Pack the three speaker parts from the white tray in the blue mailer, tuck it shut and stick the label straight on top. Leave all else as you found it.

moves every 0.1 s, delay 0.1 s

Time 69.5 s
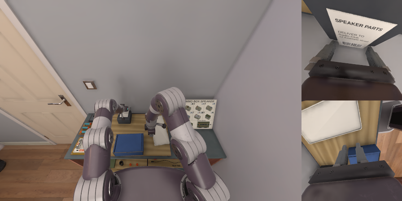C544 R501682339500600505505505400027e518564307 L435694413499572569400500499094e443598329

L501502500501500500500
L501503502502500500497
hold
L501500499500500500497
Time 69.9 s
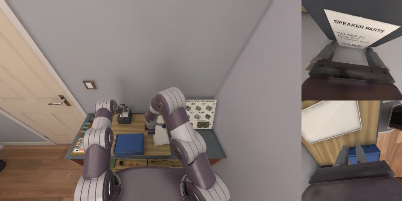C544 R501682339500600505505505400027e518564307 L435694414499571571400500499091e443600330

hold
L502499498500500500497
hold
L501499498500500500497
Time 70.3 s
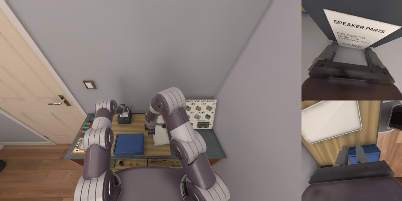C544 R501682339500600505505505400027e518564307 L435694414499571571400500499085e443599329

hold
L501499498500500500497
hold
L501499499500500500497
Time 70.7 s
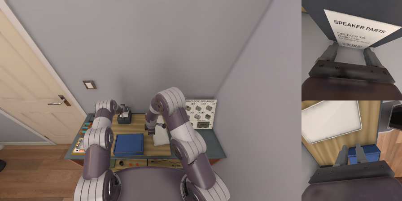C544 R501682339500600505505505400027e518564307 L435694414499571571400500499079e443599329

hold
L501499498500500500497
hold
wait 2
L501494498501500500500
